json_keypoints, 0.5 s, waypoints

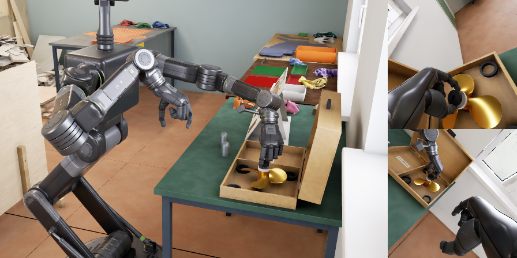R 392 -238 1082, 0 0 -100, 97 23 0, 41, tips 15 8 124, 15 85 126, 6 43 74, -10 40 66, -21 39 60. L 642 -24 898, 0 1 -100, -34 94 1, 8, tips 1 -30 124, 30 -62 126, 7 -44 70, -10 -40 63, -22 -40 57. Base. Camera 875 -1418 1556, -32 88 -36, 94 34 2
{"right": {"points": [391.4, -237.8, 1201.5, 362.1, -244.8, 1081.4, 421.4, -230.5, 1081.6], "thumb": [15.3, 8.1, 124.1], "index": [15.3, 85.0, 125.8], "middle": [6.2, 43.2, 74.2], "ring": [-9.8, 40.1, 66.2], "little": [-21.0, 38.9, 59.5]}, "left": {"points": [642.4, -24.5, 1018.4, 637.0, -10.4, 898.5, 646.8, -37.2, 898.3], "thumb": [1.3, -29.6, 124.1], "index": [30.0, -62.2, 125.6], "middle": [6.6, -44.0, 69.9], "ring": [-9.7, -40.4, 62.5], "little": [-21.8, -39.9, 56.6]}, "base": [0.0, 0.0, 0.000]}

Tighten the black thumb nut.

{"right": {"points": [391.6, -237.7, 1201.5, 362.1, -244.8, 1081.4, 421.7, -230.4, 1081.6], "thumb": [14.5, 7.5, 124.2], "index": [15.2, 84.9, 125.8], "middle": [6.3, 43.2, 74.3], "ring": [-9.8, 40.1, 66.3], "little": [-20.8, 38.9, 59.5]}, "left": {"points": [642.9, -24.5, 1018.2, 636.5, -7.3, 898.3, 648.5, -40.3, 898.1], "thumb": [1.8, -23.5, 124.3], "index": [29.0, -68.6, 125.6], "middle": [6.6, -44.0, 69.6], "ring": [-9.8, -40.3, 61.8], "little": [-21.5, -40.4, 56.3]}, "base": [0.1, 0.1, 0.000]}
